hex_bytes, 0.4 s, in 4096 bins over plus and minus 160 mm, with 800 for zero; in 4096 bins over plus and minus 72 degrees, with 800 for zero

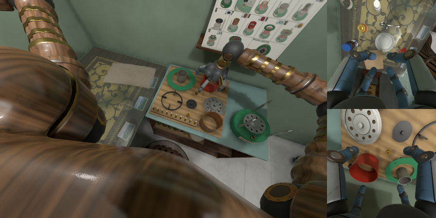R 309 601 491, 3 98 21, -74 -12 66, 168, tips 0 -95 179, 93 0 180, 0 93 180, -93 0 180. L -695 344 169, 0 100 0, 76 0 65, 50, tips 0 35 179, 35 0 178, 0 -35 178, -34 0 178. Base. Camera 1555, 0 91 42, 100 0 0

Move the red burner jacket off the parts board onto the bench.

50B77CB077CD7B98911EF800800800800800800800800800800800800800800800800800800BDD800800800800800800800800800800800800800800800
